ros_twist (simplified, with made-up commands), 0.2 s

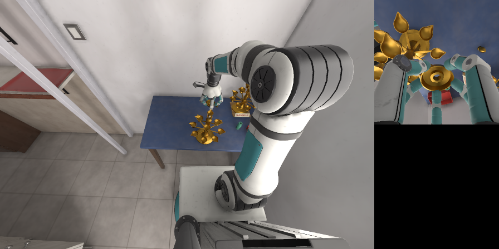R 549 34 275, 4 -8 -100, 27 -96 9, 49, tips 0 -30 146, 32 -10 146, 21 27 146, -20 27 146, -32 -10 146. Base. Camera 13 186 846, 55 -1 -84, -1 -100 0

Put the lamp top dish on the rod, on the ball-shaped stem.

twist: {linear: {x: -0.201, y: 0.027, z: 0.086}, angular: {x: 0.00, y: 0.00, z: 0.00}}
gripper: {position: 0.034}
thumb: {thumb_x: 0.000, thumb_y: 0.000, thumb_z: 0.000}
index: {index_x: 0.000, index_y: 0.000, index_z: 0.000}
middle: {middle_x: 0.000, middle_y: 0.000, middle_z: 0.000}
ring: {ring_x: 0.000, ring_y: 0.000, ring_z: 0.000}
little: {little_x: 0.000, little_y: 0.000, little_z: 0.000}
cmd_vel: {linear: {x: 0.000, y: 0.000}, angular: {z: 0.00}}
